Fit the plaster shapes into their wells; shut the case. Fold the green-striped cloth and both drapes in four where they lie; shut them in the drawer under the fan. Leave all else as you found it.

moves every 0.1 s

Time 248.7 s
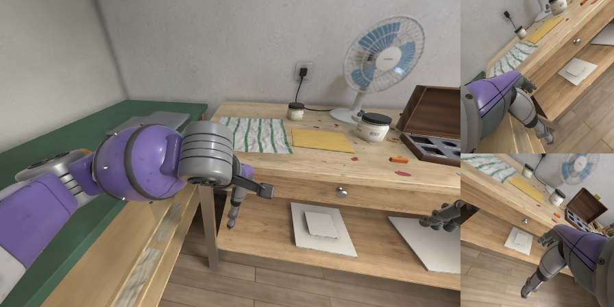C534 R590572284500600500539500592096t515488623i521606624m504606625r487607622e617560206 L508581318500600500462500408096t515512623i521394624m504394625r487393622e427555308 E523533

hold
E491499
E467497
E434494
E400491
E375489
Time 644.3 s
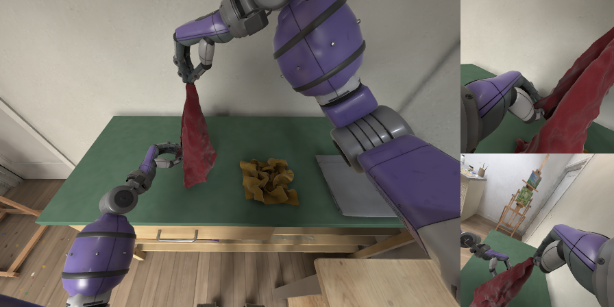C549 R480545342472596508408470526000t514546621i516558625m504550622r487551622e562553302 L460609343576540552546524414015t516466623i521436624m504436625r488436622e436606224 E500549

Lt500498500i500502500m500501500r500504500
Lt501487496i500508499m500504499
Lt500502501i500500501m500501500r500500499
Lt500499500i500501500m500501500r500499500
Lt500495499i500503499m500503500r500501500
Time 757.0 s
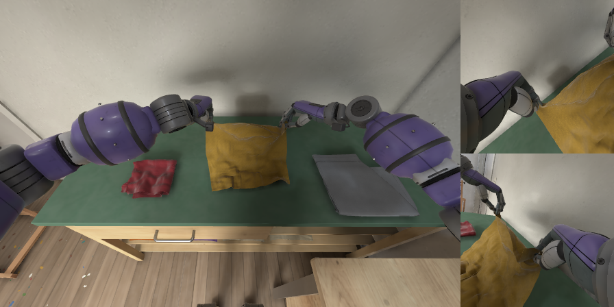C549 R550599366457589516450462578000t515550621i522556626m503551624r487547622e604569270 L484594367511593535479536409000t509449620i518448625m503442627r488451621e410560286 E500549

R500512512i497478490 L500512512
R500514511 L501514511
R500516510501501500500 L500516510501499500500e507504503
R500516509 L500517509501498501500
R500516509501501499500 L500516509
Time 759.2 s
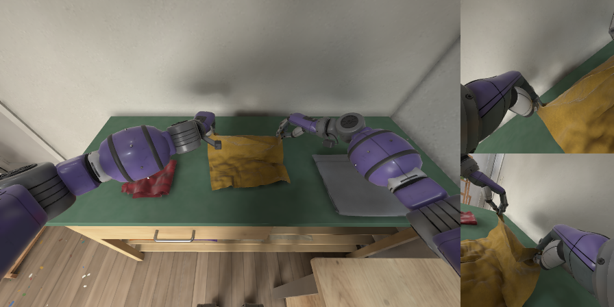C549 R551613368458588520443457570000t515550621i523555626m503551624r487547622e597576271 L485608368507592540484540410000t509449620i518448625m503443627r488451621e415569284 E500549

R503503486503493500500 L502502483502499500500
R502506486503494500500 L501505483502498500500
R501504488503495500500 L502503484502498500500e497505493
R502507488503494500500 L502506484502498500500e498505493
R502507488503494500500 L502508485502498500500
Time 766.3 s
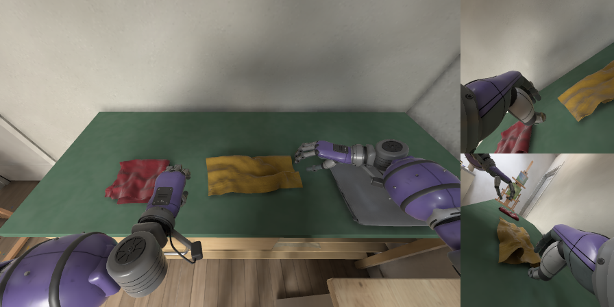C549 R565618339451585519421448531038t515521625i521573626m504573625r488574622e604578254 L471603309500582557500557418030t515475625i521431625m504430625r488430621e396578247 E500549

hold
L500501500
hold
L498500501
R498502500500499500500 L493499504
R496503501500498500500t500499500i500501500m500501500r500501500 L487497507
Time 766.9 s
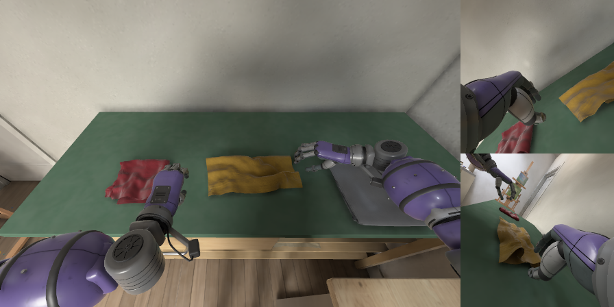C549 R565619339451585519420448530038t515521624i521573626m504573625r488574622e604578255 L469603311500582557500557418030t515475625i521431625m504430625r488430621e395577247 E500549

R494504502500497500500 L481496510
R493504502500497500500i500501500 L477495513r500499500
R493505502500497500500 L476496513
R494504502500497500500t500499500i500501500m500501500r500501500 L476495513
R494504502 L477495513
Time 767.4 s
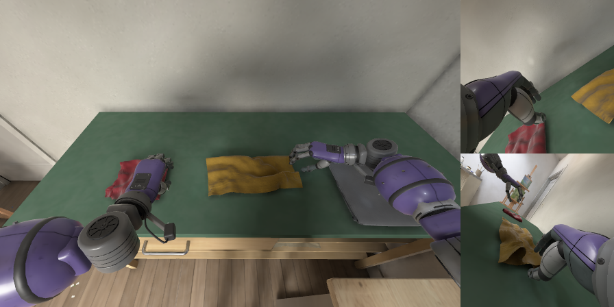C549 R562621340450585516419447526040t515520624i521574626m504575625r487575622e601579258 L457600317500582557500557418030t515476625i521431625m504430625r488430621e387566244 E500549

R493504502500498499500t500499500 L478495512
R494504501500497499500 L481496510
R496503501 L485497508499500500500t500501500i500499500
R497503501 L489498507
R498502501500499500500 L492499504
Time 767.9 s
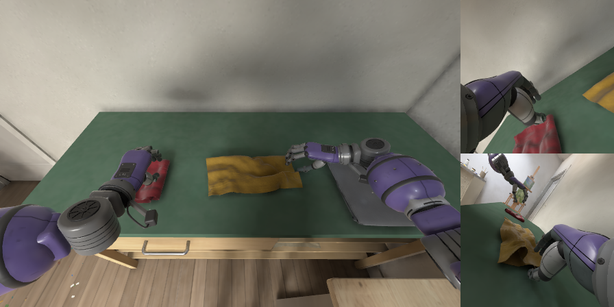C549 R559623341450585515418448524041t515519624i521575626m504575625r487575622e599579261 L449598322501583556500556417031t515476625i521430625m504430625r488429621e382557242 E500549

L496499502
R500500500
hold
hold
R499500500
R497500501
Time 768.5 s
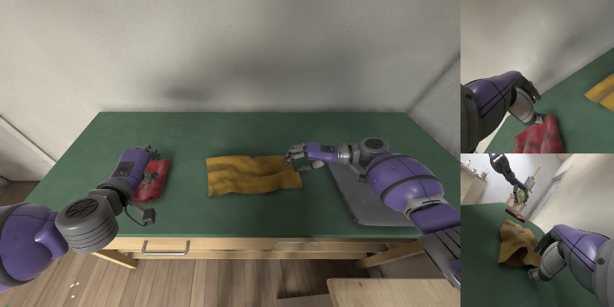C549 R559623341450585514418448523041t515519624i521575626m504575625r487575622e598579261 L448598322500583556500556417031t515477625i521430625m504430625r488429621e381556241 E500549

R495500501500500501500
R494500501
R494500501
R494501501
R494501500
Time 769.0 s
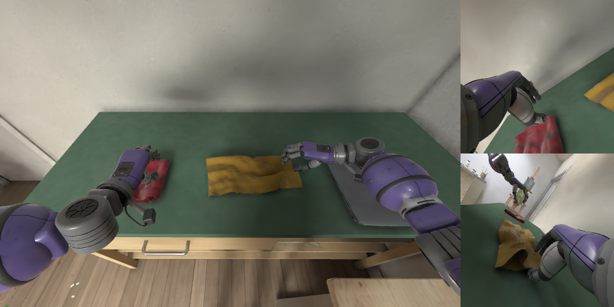C549 R556623341449585514418447523041t515519624i521575626m504575625r487575622e597580262 L448598322500583556500556417031t515477625i521430625m504430625r488429621e381556241 E500549

R494500501
R494500501
R494500501t501499500
R494500501
R494500501
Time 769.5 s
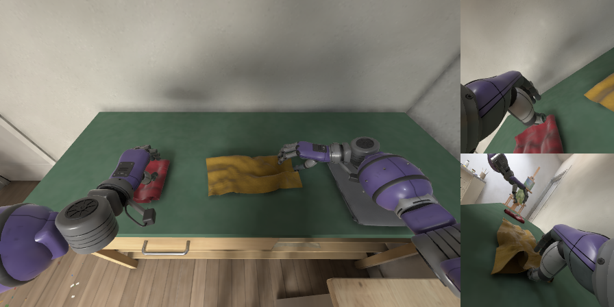C549 R552623342449585514418447523042t515518624i521575626m504575625r487575622e596581262 L448598322500583556500556417031t515477625i521430625m504430625r488429621e381556241 E500549

R494500501
R494500501
R494500501
R494500501
R494500501
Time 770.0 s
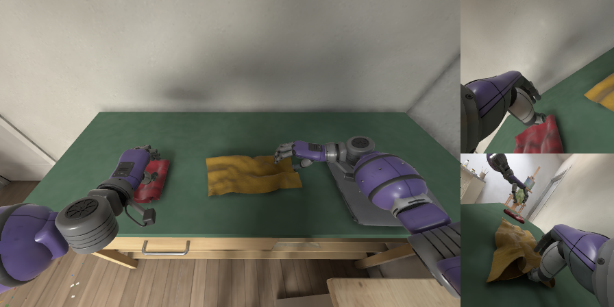C549 R549623342449585514418447523042t515518624i521575626m504575625r487575622e595581262 L448598322500583556500556417031t515477625i521430625m504430625r488429621e381556241 E500549

R495500501
hold
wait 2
R501500500t500502500i500498500m500499500r500496500
R501500499499500500500t500508499i500495499m500498499r500494500
R502501499t500502500i500497500m500498500r500498500
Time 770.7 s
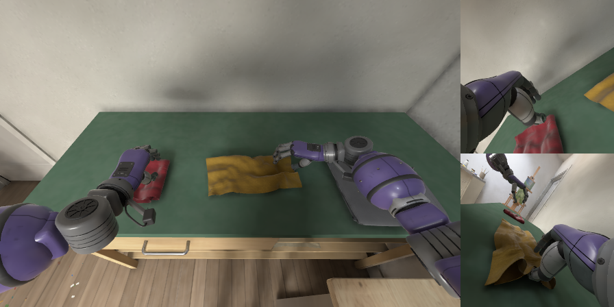C549 R549623342449585514418447523039t515520624i521573625m504574625r487572622e595581262 L448598322500583556500556417031t515477625i521430625m504430625r488429621e381556241 E500549

R502501499t500504500i500495500m500495500r500496500
R502501500t500503500i500496500
R502501500i500495500m500495500r500495500
R502501500t500504500i500496500m500495500r500496500
R502501499t499503500i500495500m500495500r500495500
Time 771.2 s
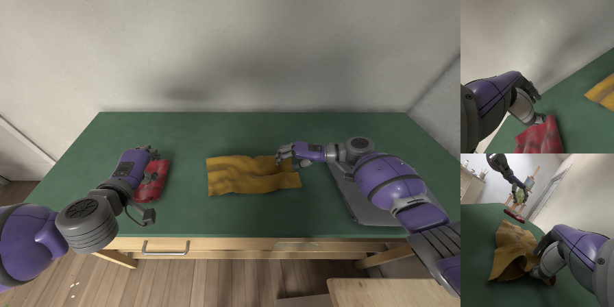C549 R550623342449585513418448523027t516526624i521566625m504568625r487567622e595581262 L448598322500583556500556417031t515477625i521430625m504430625r488429621e381556241 E500549

Rt499503500i500496500m500495500r500496500
R501501499t500504500i500495500m500495500r500495500
R502501500t500504500m500495500
R502502500t500504500i500495500m500495500r500495500
R502501499t500504500m500495500
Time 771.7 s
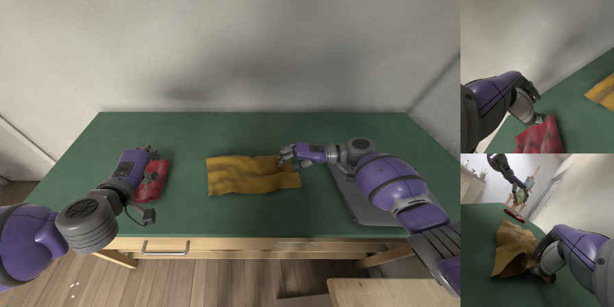C549 R551624342449585514418448523014t515531624i521560626m504560625r487560622e595581262 L448598322500583556500556417031t515477625i521430625m504430625r488429621e381556241 E500549

Rt500504500
Rt500504500
R500501500t501506498i500495498m500498499r500496500
Rt502518494i499488496m501494498r500493500
R500500500t503528487i499483493m501491496
